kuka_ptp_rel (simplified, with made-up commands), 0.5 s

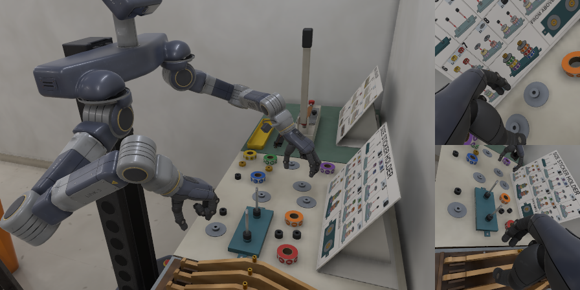R joints 92 67 -65 108 101 -93 -43, 361 -328 209, 1 1 -100, 54 84 1, 44, tips 15 17 124, 24 76 125, 6 76 125, -10 40 66, -21 39 59. L joints 45 63 -83 98 43 -69 36, 540 134 100, 0 0 -100, -97 26 0, 76, tips 15 -1 124, 24 -92 126, 7 -92 125, -10 -40 66, -21 -40 59. Torso joints 589. Base. Camera 637 -874 697, -32 83 -45, 94 34 -5

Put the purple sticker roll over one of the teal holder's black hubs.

R: PTP_REL {A1 -0.07, A2 0.15, A3 0.14, A4 -0.02, A5 0.14, A6 -0.05, A7 0.11}
R: GRIP(44.1)
L: PTP_REL {A1 4.82, A2 -0.62, A3 1.83, A4 -13.07, A5 -1.54, A6 4.64, A7 -0.10}
L: GRIP(75.6)
SET_torso({t1 -1.1})
